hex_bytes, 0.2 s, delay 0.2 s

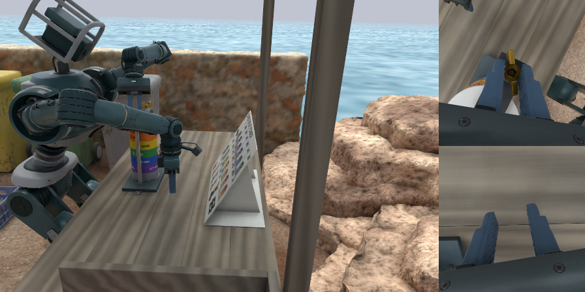R -145 529 969, 0 100 1, 15 1 -99, 33. L -285 317 1104, 10 87 -49, -98 -1 -22, 17. Base. Camera 613, 1 37 93, 100 -2 0

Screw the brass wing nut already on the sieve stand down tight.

8098097FE800800800B208077FE805688811A9194C800800800
